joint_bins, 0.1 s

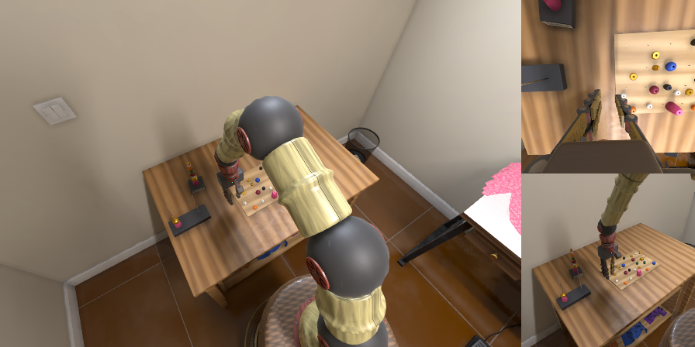R joints -20 27 34 86 1 32 -3, 574 199 91, -1 1 -100, 38 -93 -1, 29. Torso joints 256. Base. Camera 51 181 977, 57 -11 -81, -18 -98 0

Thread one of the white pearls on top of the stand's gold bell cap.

131 130 130 128 128 124 125 56 128 128 128 128
